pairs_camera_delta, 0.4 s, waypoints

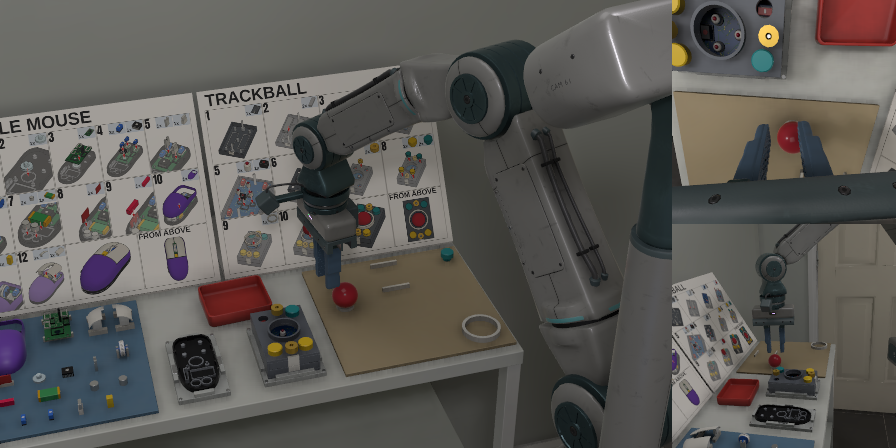R -12 74 1659, 2 84 54, -41 -48 77, 26. Camera 1857, -2 -84 -54

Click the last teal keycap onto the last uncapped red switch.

position x=+129 y=-55 z=+83 rotation rx=+0.2 ry=+13.5 rz=+8.8 grip=+4
